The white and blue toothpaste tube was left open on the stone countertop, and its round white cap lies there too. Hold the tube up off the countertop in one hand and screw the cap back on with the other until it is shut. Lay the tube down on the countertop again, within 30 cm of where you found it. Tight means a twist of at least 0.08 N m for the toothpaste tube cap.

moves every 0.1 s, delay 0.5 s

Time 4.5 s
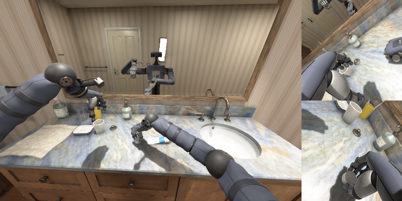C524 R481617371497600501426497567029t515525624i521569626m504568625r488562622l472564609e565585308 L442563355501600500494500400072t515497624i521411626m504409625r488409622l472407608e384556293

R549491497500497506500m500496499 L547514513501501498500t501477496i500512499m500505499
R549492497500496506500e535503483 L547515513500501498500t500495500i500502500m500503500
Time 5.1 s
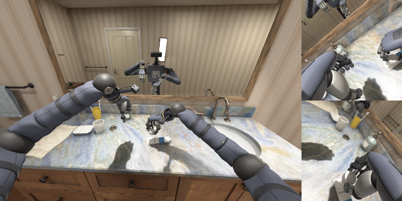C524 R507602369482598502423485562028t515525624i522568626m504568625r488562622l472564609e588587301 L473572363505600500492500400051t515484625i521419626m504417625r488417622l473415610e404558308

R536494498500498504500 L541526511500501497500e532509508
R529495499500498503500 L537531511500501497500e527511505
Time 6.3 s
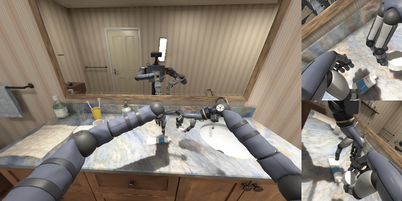C524 R545596367466594501421470554028t515525624i522568626m504568625r488562622l472564609e607588288 L521606376513599499488500401055t515488624i521418626m504418625r488417622l473415610e439573317

hold
R500500500
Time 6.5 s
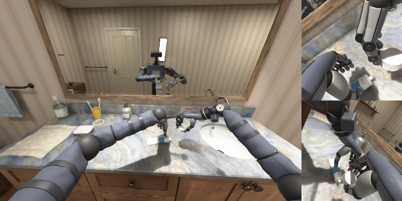C524 R545596367466594501421471554028t515525624i522568626m504568625r488562622l472564609e607588288 L524613377514599499488501401055t515488624i521418626m504418625r488417622l473415610e442577316

L500501499
L499508498500501500500
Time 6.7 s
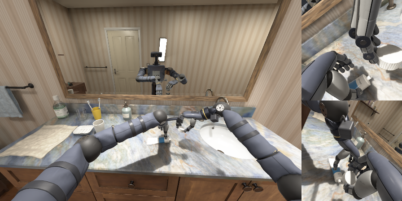C524 R545596367466594501421471554028t515525624i522568626m504568625r488562622l472564609e607588288 L524614377514599499488501401055t515488624i521418626m504418625r488417622l473415610e442577316

L499516496
L499521496500501500500e496509498
Rt501512497i499490497m501497499 L499522498500501500500t500495500i500504500m500504500r500504500l500503500e497508498
L499519499t500494500i500505500m500505500r500505500l500504500
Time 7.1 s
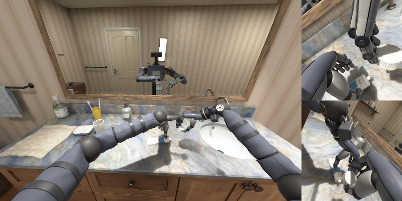C524 R545596367466594501421471554028t515525624i522568626m504568625r488562622l472564609e607588288 L524614377514599500488501401055t515488624i521418626m504418625r488417622l473415610e442577316

L500515500t500494500i500505500r500505500
L500509500t500496500i500505500m500505500r500505500l500503500
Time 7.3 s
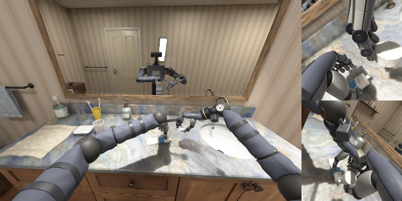C524 R545596367466594501421471554028t515525624i522568626m504568625r488562622l472564609e607588288 L524618376514599499487501401055t515488624i521418626m504418625r488417622l473415610e441579316

Lt500497500i500505500m500505500r500505500l500503500
Lt500497500i500506500m500504500r500505500l500503500
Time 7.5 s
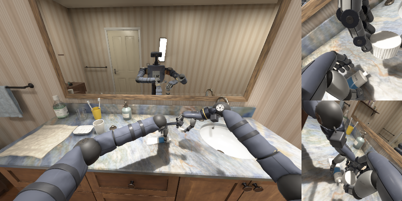C524 R545596367466594501421471554028t515525624i522568626m504568625r488562622l472564609e607588288 L524621376514599499486501401055t515488624i521418626m504418625r488417622l473415610e441580315

Lt500497500i500506500m500504500r500505500l500503500
Lt500497500i500506500m500504500r500505500l500503500
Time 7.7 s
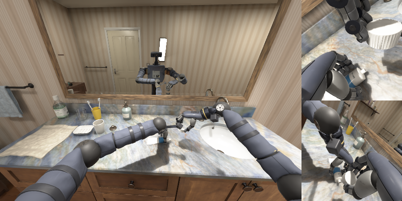C524 R545596367466594501421471554028t515524624i521568625m504567625r488562622l472564609e607588288 L524626376514599499486501401046t515483624i521423626m504422625r488421622l473419610e441582315

Lt500501500i500500499m500504500r500501500l500503500
Lm500505500r500499500l500504500
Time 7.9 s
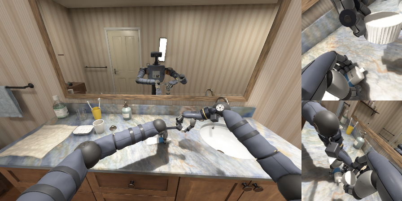C524 R545596367466594501421471554028t515524624i521568625m504567625r488562622l472564609e607588288 L524627376514599499486501401041t515481624i521426626m504425625r488425622l473421610e441583315

Lt500493499i500505499m500501500r500501500l500507500
Lt501478496i500513498m500503499r500503499l500508500
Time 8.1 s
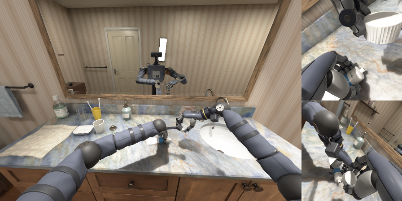C524 R545596367466594501421471554028t515524624i521568625m504567625r488562622l472564609e607588288 L524627376514599499486501401038t515480624i521428626m504427625r488427622l473422610e441583315

Lt503466490i499518495m500506497r500505499
L499499500500500499500t503465488i499520494m500509497r500505499
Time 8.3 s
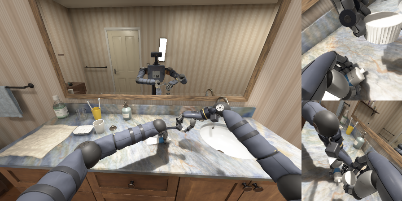C524 R545596367466594501421471554028t515524624i521568625m504567625r488562622l472564609e607588288 L524627376514599499486501401036t515481624i521430626m504429625r488429622l473425610e441583315

L498495500500500496500t503466488i499522494m500510497l500502500
R499499499 L497490500499500491500i500522493m500510497r501505499l500502500
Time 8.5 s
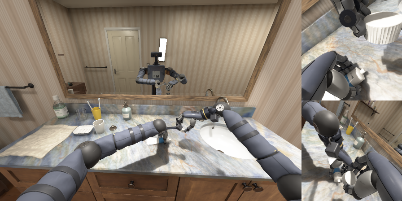C524 R545596367466594501421471554028t515524624i521568625m504567625r488562622l472564609e607588288 L524627376514599499486501401037t515482624i521429625m504431625r488428622l473427610e441583315

R495495498501499500500 L494486500499500487500t502469489r501505499
R490491497501496500500 L492483500499500484500
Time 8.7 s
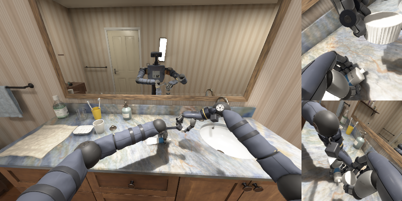C524 R545596367466594501421471554028t515524624i521568625m504567625r488562622l472564609e607588288 L524627376514599499486501401032t516477624i521431625m504430625r487429622l472433610e441583315

R486486496502494500500 L490482500499500482500
R483484495502492499500 L489481500499500481500
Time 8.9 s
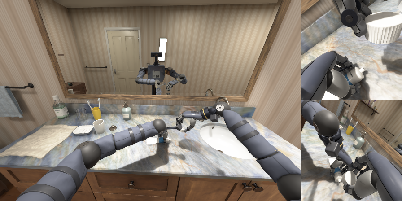C524 R545596367466594501421471554028t515524624i521568625m504567625r488562622l472564609e607588288 L524627376515599499486501401029t516475624i521431625m504431625r487430622l472434610e441583314

R480480494503490499500 L488480497499500482500e471507491
R477478494503489500500 L487479494499500482500
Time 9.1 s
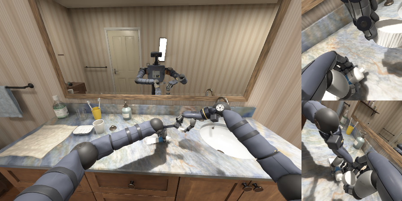C524 R544595367466594501421470554028t515524624i521568625m504567625r488562622l472564609e607588288 L523624376523597498486502401028t516475624i521432626m504432625r488431621l472435610e438584314

R476477493503489500500 L485478488499500481500
R476477493503488500500 L484478482499500481500
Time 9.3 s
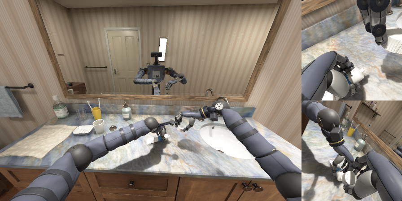C524 R541592366465594501419470549028t515524624i521568625m504567625r488562622l472564609e606587290 L521619376539592498486503401028t516475624i522433625m504432625r488431622l472435610e429587312

R475477493503488500500 L483478478499500482500
R475478492503489500500 L482478476499500482500
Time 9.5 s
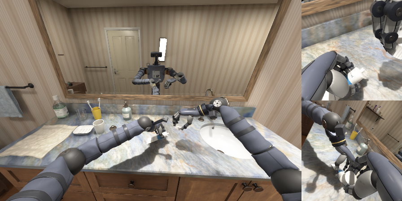C524 R538589365466594500416470545028t515524624i521568625m504567625r488562622l472564609e605586291 L520616376548588497487504401028t516475624i522433625m504432625r488431622l472435610e427588311

R475483493503489500500 L481479476499501482500
R475488493503490500500 L482481477499501482500
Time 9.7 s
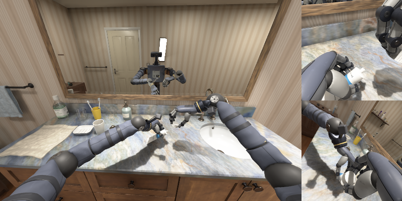C524 R533584364466594500412468537028t515524624i521568625m504567625r488562622l472564609e602584294 L517611374560580497488505401028t516475624i522433625m504432625r488431622l472435610e420589309

R477494494502492500500t502512498 L483484482499500483500
R479499495502493500500 L485487488499500485500
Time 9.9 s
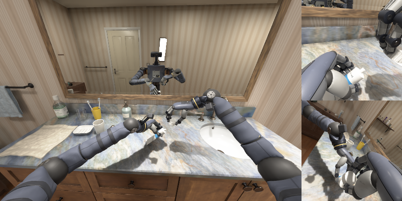C524 R528579362466594499409468528028t515524624i521568625m504567625r488562622l472564609e598581297 L514606370571571496489506401028t516475624i522433625m504432625r488431622l472435610e413592305

R483503496e492498504 L489490493499501489500e486500488
R487505497501498500500 L492493497499501492500e490498492
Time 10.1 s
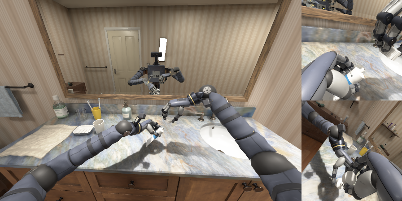C524 R521574361467594498407467517028t515524624i521568625m504567625r488562622l472564609e592578302 L510599363582558496489507401028t516475624i522433625m504432625r488431622l472435610e403596298

R491505497 L496496499499500495500e495499496
R493506498
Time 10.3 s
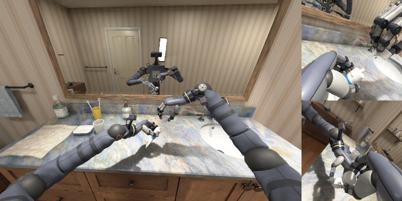C524 R517572359467594498406467512028t515524624i521568625m504567625r488562622l472564609e590577303 L507596360587549495490508401028t516475624i522433625m504432625r488431622l472435610e400598295

R496504499
R498502499
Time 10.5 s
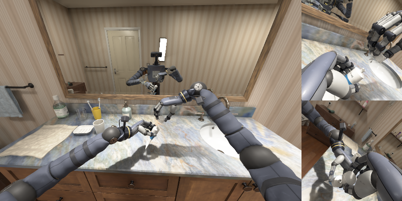C524 R512573358467594497406467507029t516524625i521568625m504567625r488562622l472564609e586576304 L503593358592538495491508401028t516475624i522433625m504432625r488431622l472435610e395599290

hold
hold
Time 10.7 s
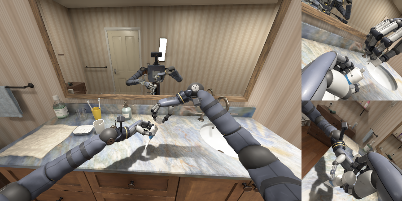C524 R510574358467594498406467506029t516524625i521568625m504567625r488562622l472564609e586576305 L502592357594535494491508401028t516475624i522433625m504432625r488431622l472435610e394599289

R501500500
hold
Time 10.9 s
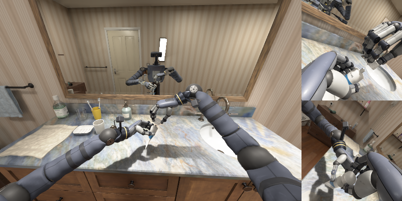C524 R508575358467594498406467506029t516524625i521568625m504567625r488562622l472564609e585577305 L502592357594534495491508401028t516475624i522433625m504432625r488431622l472435610e393599288

hold
hold
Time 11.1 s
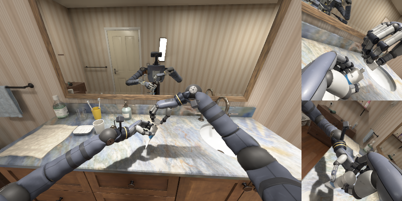C524 R508576357467594498406467506029t516524625i521568625m504567625r488562622l472564609e585578304 L502592357594534494491508401028t516475624i522433625m504432625r488431622l472435610e393599288

R500503499
R499506498501500501500
R499507499
R499508499
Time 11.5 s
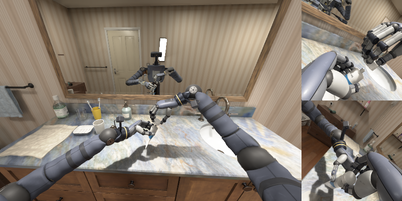C524 R508576357467594498406467506029t516524625i521568625m504567625r488562622l472564609e585578304 L502592357594534494491508401028t516475624i522433625m504432625r488431622l472435610e393599288

R497507500
R497507500
R497507500
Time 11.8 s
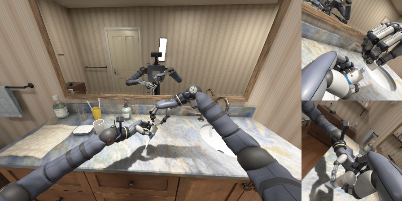C524 R508576357467594498406467506029t516524625i521568625m504567625r488562622l472564609e585578304 L502592357594534494491508401028t516475624i522433625m504432625r488431622l472435610e393599288

R498505499500502500500
R500502499498508500500t500513497m500498500 Lt502469489i498522493m501509497r500505499
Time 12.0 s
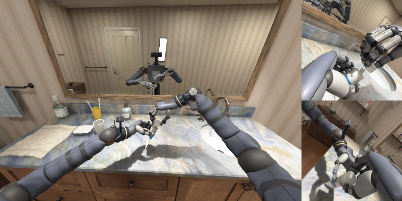C524 R508578357466594499406466505029t516524625i521568625m504567625r488562622l472564609e586580304 L502592357594534494491508401028t516475624i522433625m504432625r488431622l472435610e393599288

R500501500494516500500
R500501500491525500500
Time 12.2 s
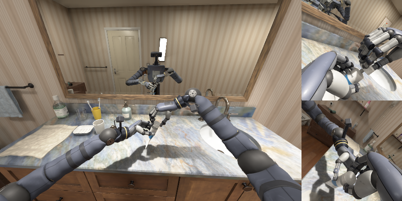C524 R507580357466594499406466505029t516524625i521568625m504567625r488562622l472564609e585581304 L502592357594534494491508401028t516476624i522433625m504432625r488431622l472435610e393599288

R500501500488533500500
R500501499486539500500
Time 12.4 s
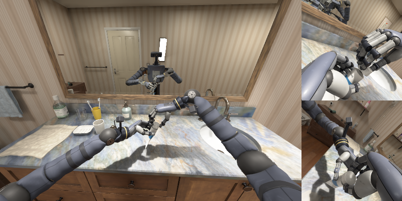C524 R507581357466594498406466505028t516524625i521568625m504567625r488562622l472564609e585582303 L502592357594534494491508401028t516475624i522433625m504432625r488431622l472435610e394599288

R500501499485543500500e508503495
R500501500485545500500
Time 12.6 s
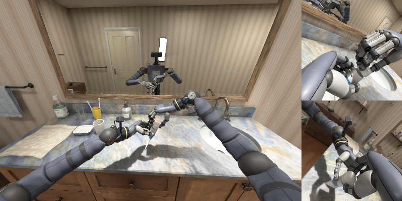C524 R507581357466594499407466514028t515524625i521568625m504567625r488562622l472564609e588583302 L502592357594534494491508401028t515475624i520433625m504432625r488432622l472435610e394599288

R499501500484547501500
R499500500483548501500
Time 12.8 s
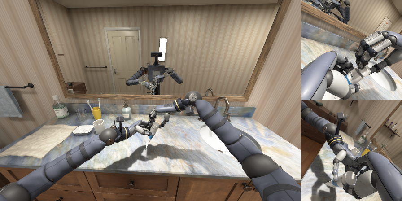C524 R507581357466594499412469536028t515524625i521568625m504567625r488562622l472564609e592583300 L502592357594534494491508401028t515475624i520433626m504432625r488432622l472435610e393599288

R499501500482549500500
R500501500482549500500e469478518
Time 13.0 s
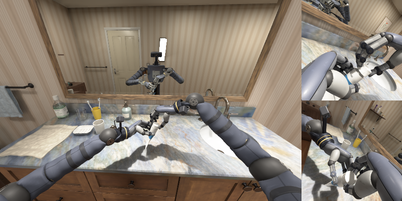C524 R507581357466594499428474564028t515524625i521568625m504567625r488562622l472564609e594583299 L502592357594534494491508401028t515476624i519433626m504432625r488432622l472435610e393599288

R500501500483548500500e467475517
R499501500483548500500e470463515
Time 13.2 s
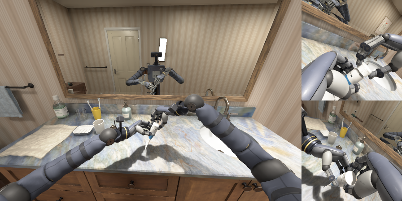C524 R507581357465594500454482587028t515524625i521568625m504567625r488562622l472564609e593582300 L502592357594534494491508401028t515476624i519433626m504432625r488432622l472435610e393599289

R499501499482548499500e473450513
R501500499484543499500e475451507
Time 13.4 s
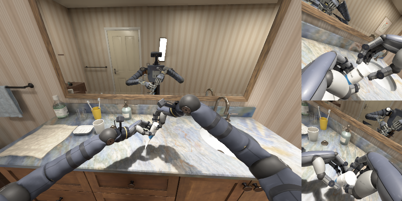C524 R507581357465594501488494599028t515524624i521568625m504567625r488562622l472564609e588579303 L502592357594534494491508401028t515476624i519433626m504432625r488432622l472435610e393599289

R501500499486537500500e477460504
R501500500490529500500t503512497e481473502
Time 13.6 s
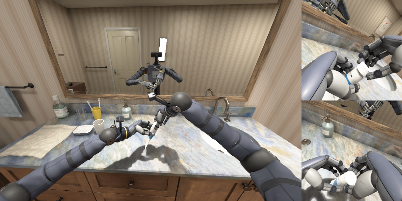C524 R507582357465593501515504599028t515524624i521568625m504567625r488562622l472564609e585576305 L502592357594534494491508401028t515476624i519433626m504432625r488432622l472435610e393599289

R501501500493520500500e486482501
R500500500496511500500
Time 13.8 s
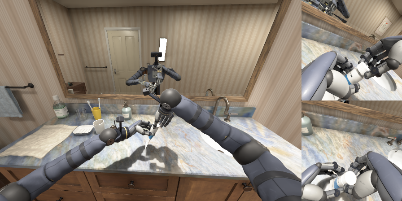C524 R507582357465594503556519581028t515524624i521568625m504567625r488562622l472564609e576563309 L502592357594534494491508401028t515476624i519433626m504432625r488432622l472435610e393599288

hold
hold
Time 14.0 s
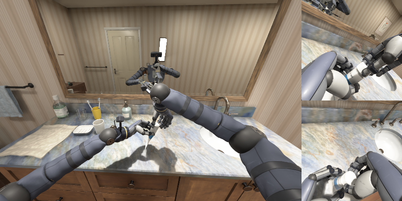C524 R507582357466594503574525563028t515524624i521568625m504567625r488562622l472564609e574558310 L502592357594534494491508401028t515476624i519433626m504432625r488432622l472435610e394599288

R500500499500500500500t501511498i499493498
Rt500504500i500497500m500499500
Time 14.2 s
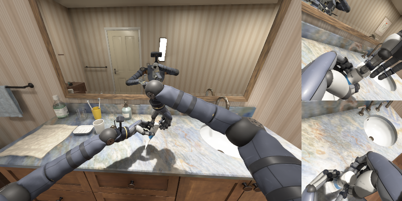C524 R507582357467594503587530539029t515524624i521568625m504567625r488562622l472564609e569550310 L502592357594534494491508401028t515476624i519433626m504432625r488432622l472435610e394599288

Rt500499500i500501500m500501500
R500500500t500498500i500502500m500502500r500502500l500502500
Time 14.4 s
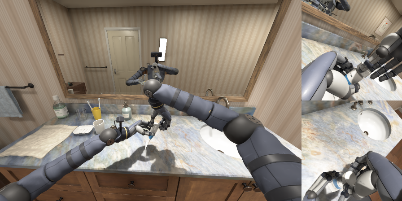C524 R507582357467594503590531532029t516524624i521568625m504567625r488562622l472564609e568550310 L502592357594534494491508401028t515476624i519433626m504432625r488432622l472435610e394599288

Rt500497500i500503500m500504500r500504500l500504500
Rt500497500i500504500m500504500r500505500l500505500
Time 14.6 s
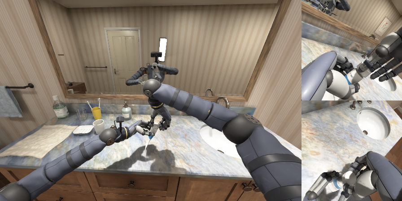C524 R507582357467594503589531532029t516524624i521568625m504567625r488562622l472564609e568550310 L502592357594534494491508401028t515476624i519433626m504432625r488432622l472435610e394599288

Rt500495500i500505500m500507500r500511500l500512500
Rt500497500m500505500r500511500l500511500
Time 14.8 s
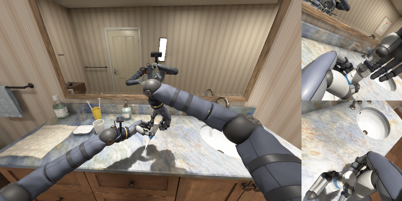C524 R507582357467594503590531532030t516523625i521568625m504567625r488562622l472564609e568550310 L502592357594534494491508401028t515476624i519433626m504432625r488432622l472435610e394599288

hold
Ri500501500 Li501522492r500504499
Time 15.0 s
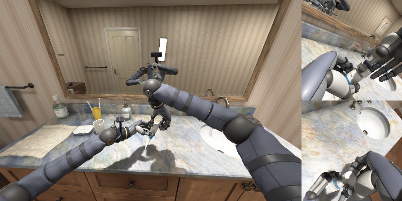C524 R507582357467594503590531532033t515522625i521570625m504569625r488563622l472565609e568550310 L502592357594534494491508401028t515476624i519433626m504432625r488432622l472435610e393599288

Rt500499500i500502500m500501500l500502500
R500500500501494500500t500498500i500503500m500503500r500502500l500503500e506494498
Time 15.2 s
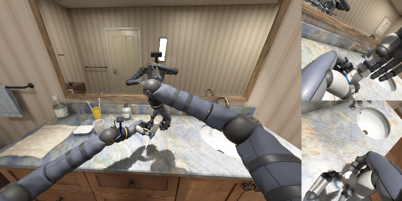C524 R507582357467594503590531532037t515520625i521572625m504572625r488567622l472569609e568550310 L502592357594534494491508401028t515476624i520433626m504432625r488432622l472435610e393599288

R499500500503487501500e513489496
R499499499507477502500e523484493
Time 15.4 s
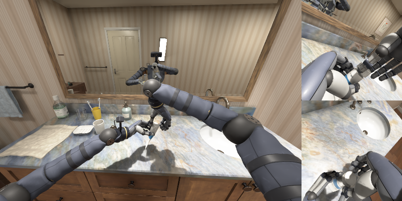C524 R507582357467594503590531532043t515517625i521575625m504576625r488575622l472577609e568550310 L502592357594534494491508401028t515476624i520433626m504432625r488432622l472435610e393599288

R500499499511468501500e531489491
R501499499514460500500
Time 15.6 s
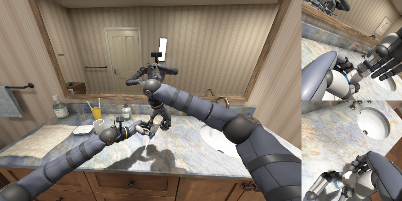C524 R507582357467594503590531532044t515517625i521576625m504576626r488577622l472579609e568550310 L502592357594534494491508401028t515476624i522433626m504432625r487432622l472435610e393599288

R500500499517454500500
R500500499518452500500 L500500500
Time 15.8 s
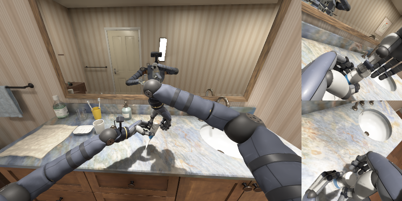C524 R507582357467594502587530538047t515516625i521577625m504578626r488578622l472580609e568549310 L502592357594534494491508401028t515476624i522434626m504432625r487432622l472435610e394599288

R500500499518451500500
R500499499518451500500
